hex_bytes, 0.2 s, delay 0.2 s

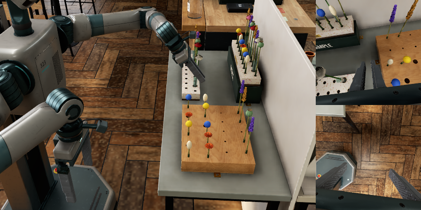R -230 740 671, 0 100 0, -17 0 -99, 128. L 180 773 1273, 59 81 -4, -7 0 -100, 17. Base. Camera 926, -1 58 81, 100 1 0

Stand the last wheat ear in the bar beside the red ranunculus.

7FE804801800800800000902A3E95D7F67C7818DE6800800800
